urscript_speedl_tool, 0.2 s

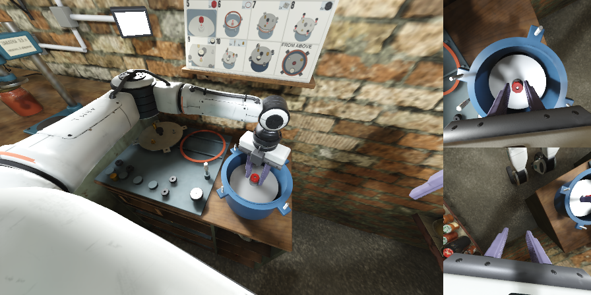R 412 275 115, 0 100 0, -57 0 82, 50. L 116 441 281, 1 100 0, 81 0 -58, 39. Base. Head 25 46. Camera 562, 0 72 69, 100 0 0

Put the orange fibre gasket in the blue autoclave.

speedl(in_tool([0.000, 0.000, 0.000, 0.00, 0.00, 0.00]), a=5) # right
rq_move(156) # right
speedl(in_tool([0.000, 0.000, 0.000, 0.01, -0.02, -0.01]), a=5) # left
rq_move(178) # left
set_base([0.000, 0.000, 0.00])
set_head([0.00, 0.00])
